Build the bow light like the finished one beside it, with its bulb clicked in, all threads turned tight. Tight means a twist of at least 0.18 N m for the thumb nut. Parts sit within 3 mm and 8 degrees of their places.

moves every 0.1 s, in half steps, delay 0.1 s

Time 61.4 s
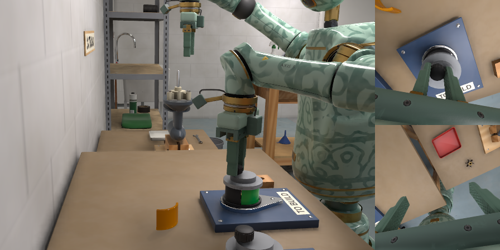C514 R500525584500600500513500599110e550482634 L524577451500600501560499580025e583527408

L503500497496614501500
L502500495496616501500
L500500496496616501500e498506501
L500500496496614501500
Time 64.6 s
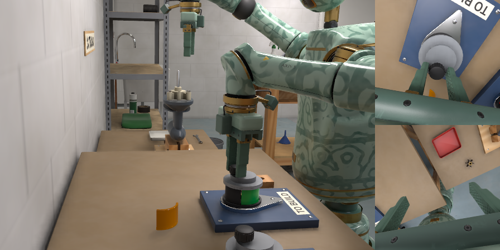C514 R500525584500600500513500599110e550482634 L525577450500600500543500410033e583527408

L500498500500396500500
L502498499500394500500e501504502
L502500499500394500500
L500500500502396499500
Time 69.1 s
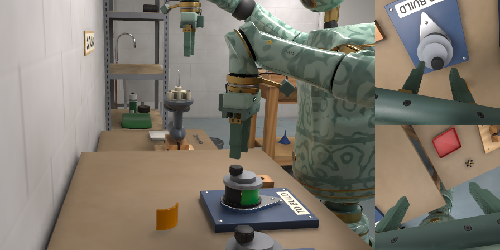C514 R500525584500600500513500599110e550483634 L526565450499600500459500409045e583526408

L565474507
L547486505499500498500
L525494503
L508498503499500498500
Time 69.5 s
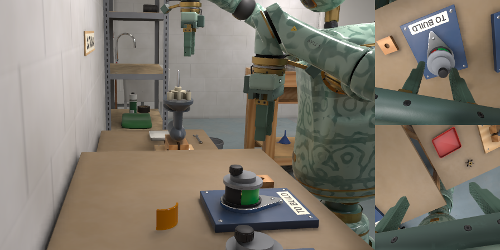C514 R501525584500600500513500599110e550483634 L538558452499600500458500409045e590529407

hold
hold
hold
hold
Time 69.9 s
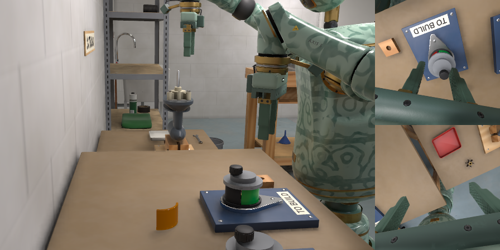C514 R500525584500600500513500599110e550483634 L539558452500600500459500409045e590528407

hold
hold
hold
hold
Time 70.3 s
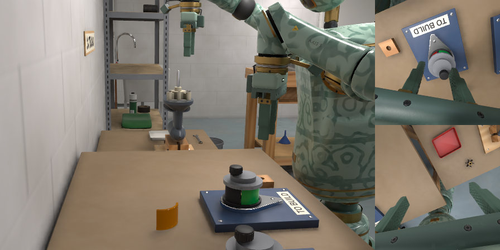C514 R500525584500600500513500599110e550483634 L539558452500600500459500409045e590528407

hold
hold
hold
hold
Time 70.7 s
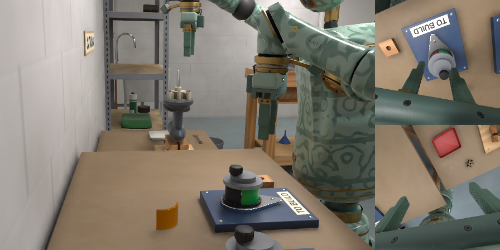C514 R500525584500600500513500599110e550483634 L539558452500600500459500409045e590528407

done
